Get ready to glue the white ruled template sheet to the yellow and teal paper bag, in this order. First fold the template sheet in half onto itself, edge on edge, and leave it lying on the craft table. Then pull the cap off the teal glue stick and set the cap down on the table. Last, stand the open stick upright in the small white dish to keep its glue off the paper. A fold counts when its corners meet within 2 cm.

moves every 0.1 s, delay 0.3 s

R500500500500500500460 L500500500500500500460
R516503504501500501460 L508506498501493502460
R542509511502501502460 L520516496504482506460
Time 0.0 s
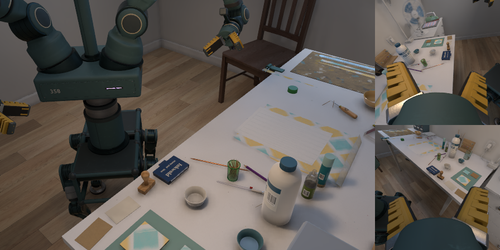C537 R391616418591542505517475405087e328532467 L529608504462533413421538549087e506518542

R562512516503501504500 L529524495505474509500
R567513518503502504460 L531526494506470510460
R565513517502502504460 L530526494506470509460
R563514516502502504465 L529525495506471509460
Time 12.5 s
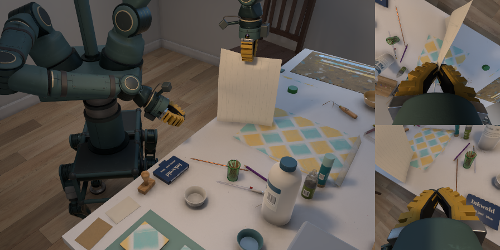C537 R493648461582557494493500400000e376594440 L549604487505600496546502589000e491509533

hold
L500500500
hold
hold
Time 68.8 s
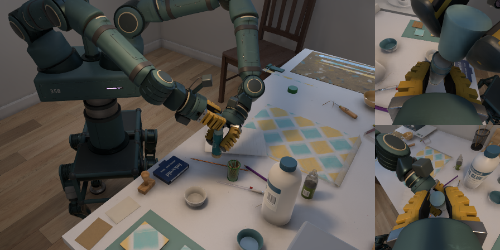C537 R518622426581557514517500401025e419560467 L521644426445553435423500564025e536564521

R492510514500506501500
R498507509500504500500 L500500500
R499506509500504500500
R499506509501505500500
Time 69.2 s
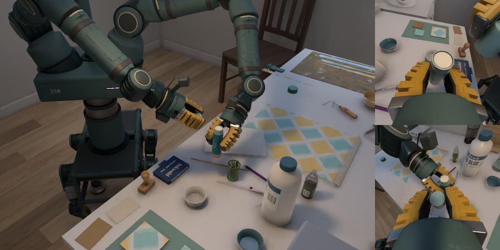C537 R506625431582557504505500400025e406549462 L521644426445553435423500564025e536564521

R498507509500505500500
R499512511500504501500
R499510512500504501500
R498509514501505501500
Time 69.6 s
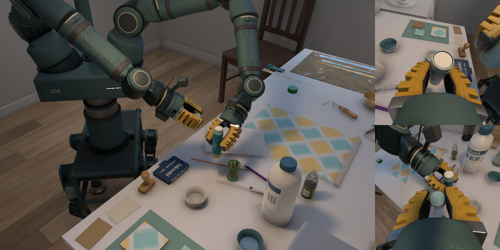C537 R506628435582557499499500400025e402550459 L521644426445553435423500564025e536564521

R496506512501507499500e464565467
R497508514500508498500
R498509516499509499500
R498513521499510500500
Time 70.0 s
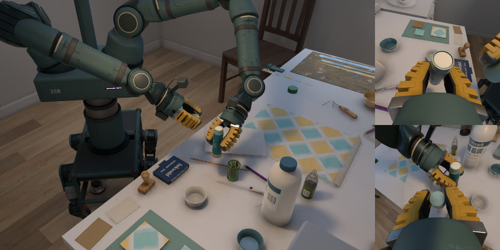C537 R505632440581559494492501400025e391564448 L521644426446553435423500564025e536564521

R497520530500514500500
R497528535500517499500
R498536534500517499500
R500542525500513500500 L500500500
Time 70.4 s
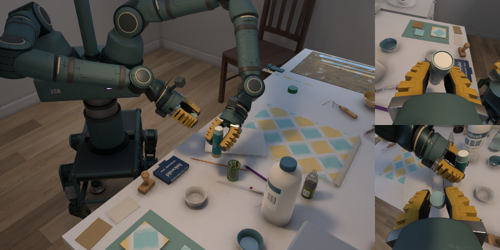C537 R504637447580558482478500402025e384584442 L521644426445553435423500564025e536564521

R504548514500508501500
R506550504499504500500 L498500498500502500500
R505546500e512518509 L496500494500507500500
R503536498500500500500e511506506 L493501490500512500500
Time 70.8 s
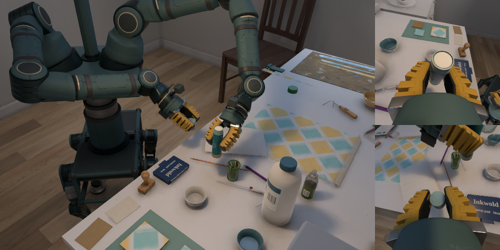C537 R503652460575557466458501409025e390603444 L521644426446553435423500564025e536564521

R502525499e510499504 L492501488500514500500
R500516500e507496502 L493501490501512500500
R500507500 L496499494
R500502500 L498500498500502500500
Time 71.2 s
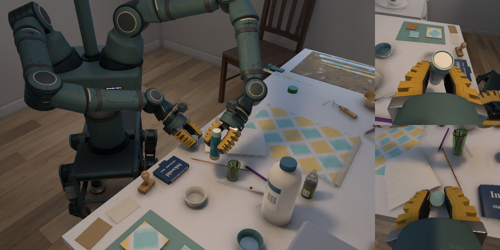C537 R505670460574557464456500410025e395612448 L519644423438553442431500573025e535565517

hold
hold
R500501500500500500526 L497501495500492500500
L493502489500484500500
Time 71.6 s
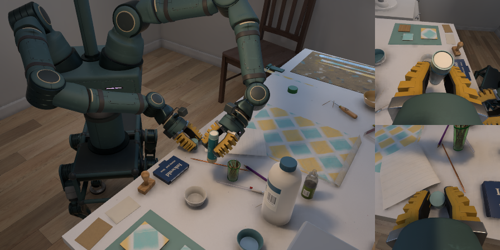C537 R505672460574557464456500410025e397612449 L517644421433553447438500578025e534566511

L492503487500480500500e504503511
L492503487500480500500
L492504487500480500500
R499497501 L491503486500480499500
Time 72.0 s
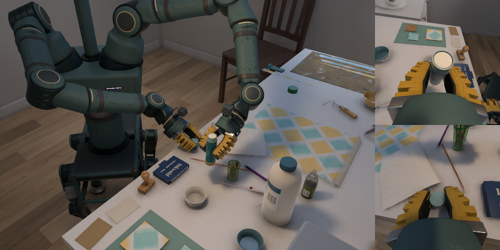C537 R505673460574557464456500410026e397612449 L515645418441553439427500569025e534566512

R496483502 L491503487500480500500
R492467502 L492504488500480500500
R484459498 L492504487499480500500
R475461493500501501500 L492503487500479500500
